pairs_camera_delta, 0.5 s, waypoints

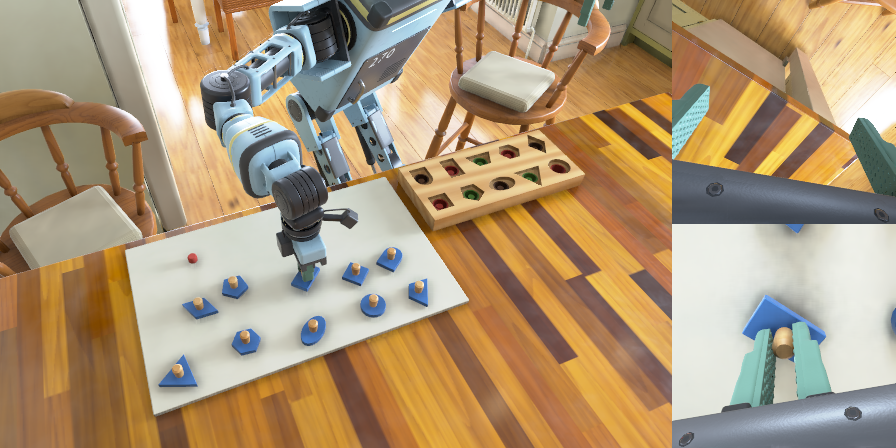R -58 88 1011, 0 67 74, 38 69 -62, 15. L 630 -513 1280, 0 67 74, 73 -51 46, 110. Base. Camera 853, 0 -67 -74

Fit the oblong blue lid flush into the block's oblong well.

R: position x=+55 y=-68 z=+2 rotation rx=+0.2 ry=-5.3 rz=-6.0 grip=-7 | L: position x=+0 y=+0 z=+0
